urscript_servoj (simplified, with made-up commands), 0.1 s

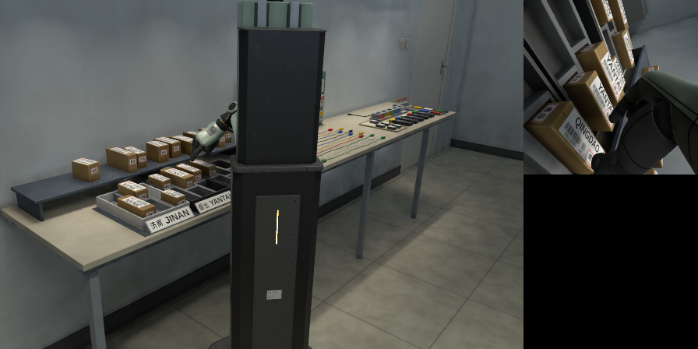R joints -5 22 90 51 -105 -121, 600 211 37, 42 37 -83, -67 75 0, 34, tips 19 19 148, 19 92 150, 8 53 78, -13 51 69. Torso joints 673. Base. Camera -1389 237 666, 93 -14 -34, -14 -99 3
servoj([-0.0874, 0.3923, 1.5791, 0.8848, -1.8328, -2.1122])
rq_move(180)
set_thumb([0.019, 0.019, 0.148])
set_index([0.019, 0.092, 0.150])
set_middle([0.008, 0.053, 0.078])
set_ring([-0.013, 0.051, 0.069])
set_torso([0.673])
set_base([0.000, 0.000, 0.0000])

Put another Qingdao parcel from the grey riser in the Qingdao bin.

servoj([-0.1696, 0.3963, 1.6382, 0.8819, -1.8301, -2.0253])
rq_move(160)
set_thumb([0.019, 0.013, 0.148])
set_index([0.019, 0.098, 0.150])
set_middle([0.008, 0.052, 0.087])
set_ring([-0.013, 0.050, 0.076])
set_base([0.000, 0.000, -0.0002])
